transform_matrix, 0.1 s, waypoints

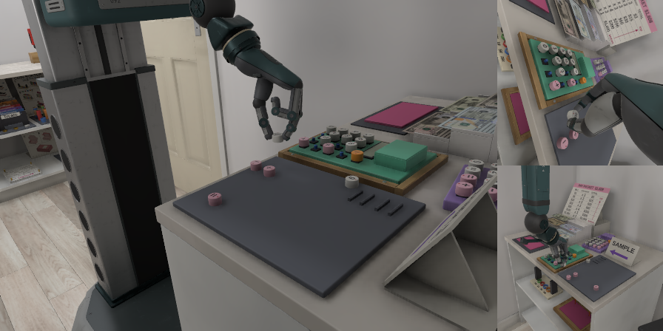R 468 73 842, 13 -23 -96, 87 49 0, 6, tips 15 31 124, 16 60 125, 7 44 67. Camera 880 -347 1041, -70 59 -40, 67 74 -7
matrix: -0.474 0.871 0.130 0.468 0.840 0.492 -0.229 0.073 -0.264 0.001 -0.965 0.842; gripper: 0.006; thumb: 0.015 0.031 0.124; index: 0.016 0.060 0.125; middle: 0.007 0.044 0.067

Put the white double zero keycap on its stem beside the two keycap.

matrix: -0.591 0.791 0.159 0.468 0.764 0.612 -0.204 0.139 -0.259 0.001 -0.966 0.841; gripper: 0.000; thumb: 0.016 0.041 0.121; index: 0.017 0.051 0.122; middle: 0.007 0.044 0.064
